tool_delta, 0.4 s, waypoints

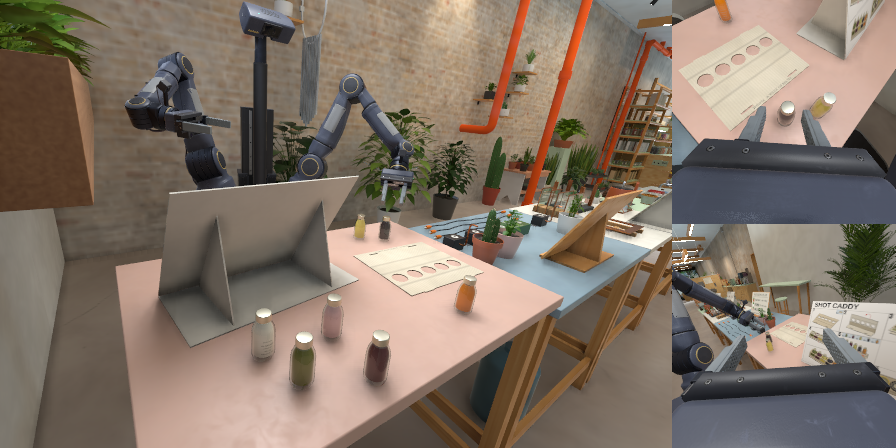R -329 65 933, 99 7 -11, -11 9 -99, 110. L 218 270 1062, -19 68 -71, -96 1 27, 51. Base. Camera 403, 3 33 94, 100 -9 0

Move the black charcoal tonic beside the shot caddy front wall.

R500500500 L492507532
